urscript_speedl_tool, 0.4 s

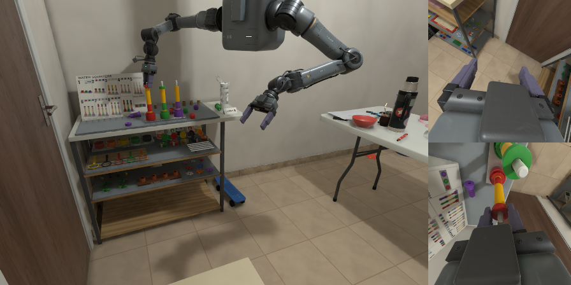R -405 267 1449, -17 97 -16, 71 0 -71, 36. L 157 323 915, -57 62 -54, -69 0 72, 94. Base. Camera 1326, 0 41 91, 100 0 0

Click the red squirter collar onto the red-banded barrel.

speedl(in_tool([-0.005, -0.002, 0.014, 0.00, 0.51, 0.00]), a=5) # right
rq_move(255) # right
speedl(in_tool([0.000, 0.000, 0.000, 0.00, 0.00, 0.00]), a=5) # left
rq_move(0) # left
set_base([0.000, 0.000, 0.000])
